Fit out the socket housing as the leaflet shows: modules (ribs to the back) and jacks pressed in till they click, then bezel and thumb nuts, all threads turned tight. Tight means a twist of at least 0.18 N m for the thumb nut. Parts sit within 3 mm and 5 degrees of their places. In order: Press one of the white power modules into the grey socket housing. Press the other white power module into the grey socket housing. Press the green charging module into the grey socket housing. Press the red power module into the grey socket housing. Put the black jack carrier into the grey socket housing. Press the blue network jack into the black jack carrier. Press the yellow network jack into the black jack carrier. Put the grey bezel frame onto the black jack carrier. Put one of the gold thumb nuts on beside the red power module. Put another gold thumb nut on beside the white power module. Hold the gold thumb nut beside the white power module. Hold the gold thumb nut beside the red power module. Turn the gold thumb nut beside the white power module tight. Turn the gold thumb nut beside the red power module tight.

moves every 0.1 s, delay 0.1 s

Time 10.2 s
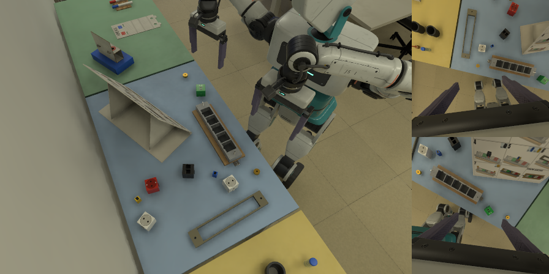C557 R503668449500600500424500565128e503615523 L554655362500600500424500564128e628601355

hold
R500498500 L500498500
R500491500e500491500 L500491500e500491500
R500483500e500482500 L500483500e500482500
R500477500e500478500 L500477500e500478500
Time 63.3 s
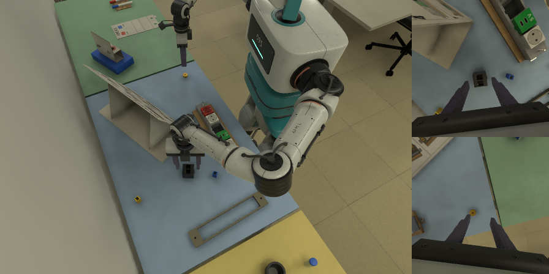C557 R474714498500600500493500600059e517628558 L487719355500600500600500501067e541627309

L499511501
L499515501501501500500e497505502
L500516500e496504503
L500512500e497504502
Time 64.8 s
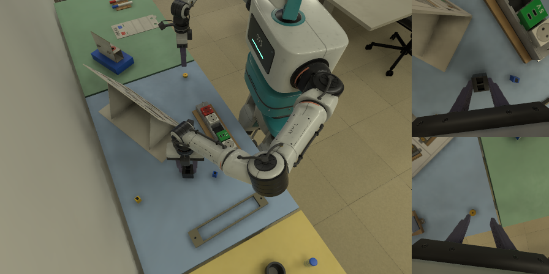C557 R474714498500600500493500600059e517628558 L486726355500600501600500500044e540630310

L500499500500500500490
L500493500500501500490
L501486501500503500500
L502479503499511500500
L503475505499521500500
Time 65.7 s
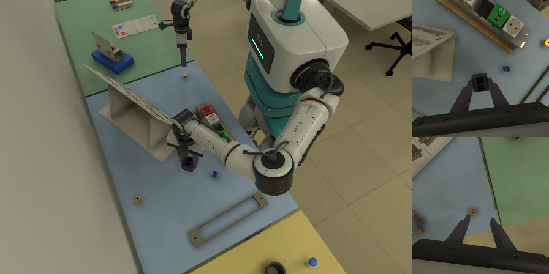C557 R474714498500600500493500600059e517628558 L488714358500600500592500460044e541625309

L508485513500531500500
L511483516500531499500
L511483518500531499500
L511484519500531500500e496492504
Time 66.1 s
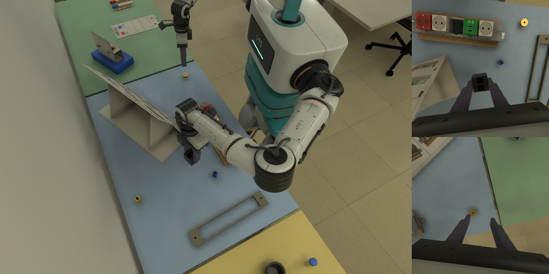C557 R474714498500600500493500600059e517628558 L491707363500600500563500422044e541622310

L513487520500531500500e495492505
L513489520500531500500e494493506
L513491521500531499500e493495506
L514493523500531499500e491496508
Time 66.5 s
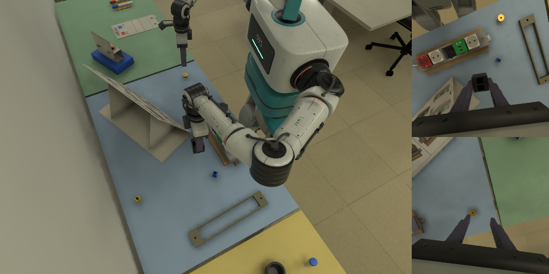C557 R474714498500600500493500600059e517628558 L497701372500600499520499402044e539618312

L516495524500531500500e490495510
L516496525501531500500
L517498527501531500500
L518500527500530499500
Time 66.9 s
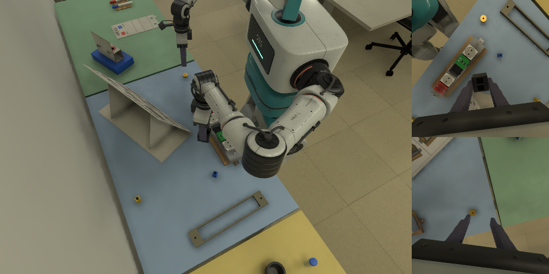C557 R474714498500600500493500600059e517628558 L503698382500600499472499404044e534617316

L518502528500530499500
L518504529501531499500e483500520
L517509528501530500500
L516514526500527500500
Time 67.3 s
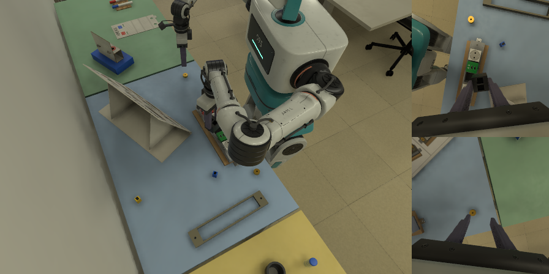C557 R474714498500600500493500600059e517628558 L511699395500600499431500428044e527617324

L512522518500520500500
L507528510501511500500
L503526505501504500500
L501519501
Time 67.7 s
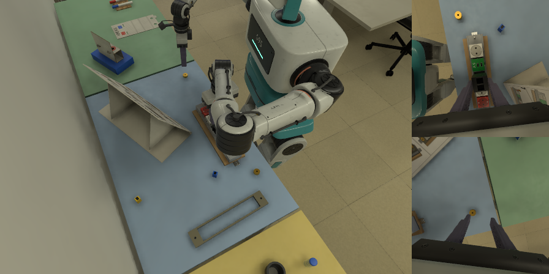C557 R474714498500600500493500600059e517628558 L516709403500600499412500452044e520622331

L500511500500500500500
L499505500
hold
hold
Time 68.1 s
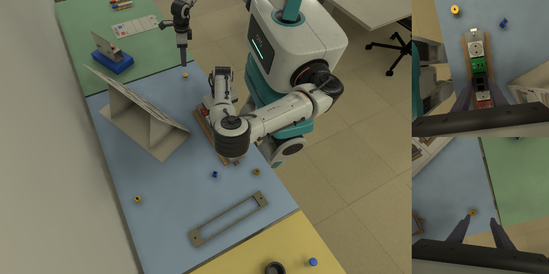C557 R474714498500600500493500600059e517628558 L516714404500600499412500453044e519626332

hold
L500501500
L499502500
L499504500
L500504500
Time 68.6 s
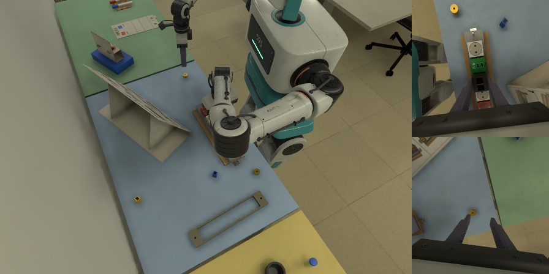C557 R474714498500600500493500600059e517628558 L516715404500600499412500453044e519626332

L500505500
L500505500
L500506500
L500505500
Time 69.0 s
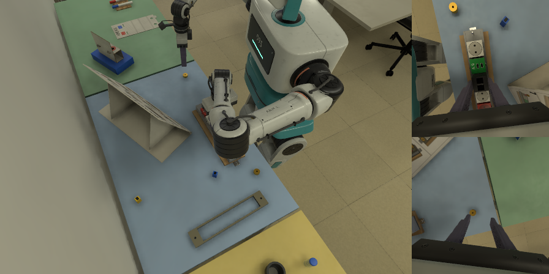C557 R474714498500600500493500600059e517628558 L516717404500600499412500453044e519627332

L500505500
L499505500
L499506500
L499507500
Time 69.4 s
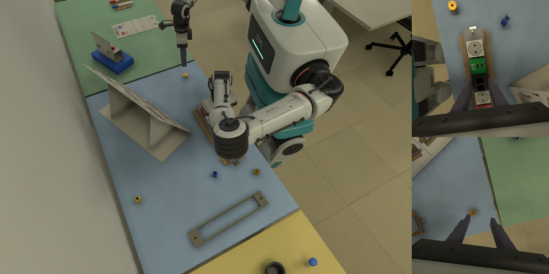C557 R474714498500600500493500600059e517628558 L516719404500600499412500453044e519629332

L499507500
L499507500
L499508500
L499510500
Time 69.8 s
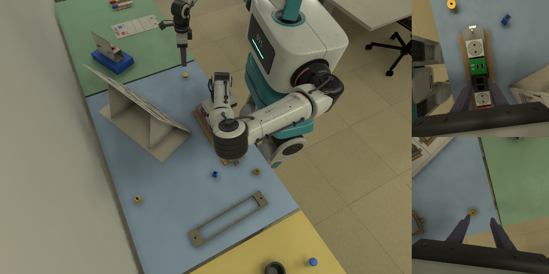C557 R474714498500600500493500600059e517628558 L516720404500600499412500453044e519630333

L499511500
L499510500
L499510500
L499512500
